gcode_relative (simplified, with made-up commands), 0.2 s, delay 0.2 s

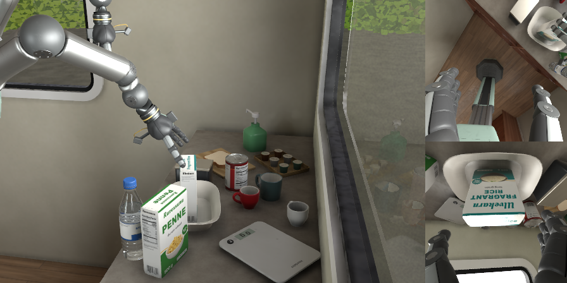R 624 -411 1161, 53 -19 -83, 32 95 -1, 126, tips 0 -89 136, 23 83 141, 0 83 141, -23 83 141. L 477 -97 1388, 0 0 -100, 0 -100 0, 126, tips 0 76 145, 23 -74 147, 0 -74 147, -23 -74 147. Camera 173 -1619 1715, 39 84 -37, 91 -42 0

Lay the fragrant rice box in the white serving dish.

T1 G91 G1 X-7.2 Y-4.3 Z-9.1 A2.9 B-5.8 C3.7 S126.1
T1 M100 (thumb) 0.0 -1.1 -1.5
T1 M100 (index) 0.0 1.7 -1.2
T1 M100 (middle) 0.0 1.9 -1.2
T1 M100 (ring) 0.0 1.6 -1.2
T2 G91 G1 X0.1 Y-0.7 Z-0.2
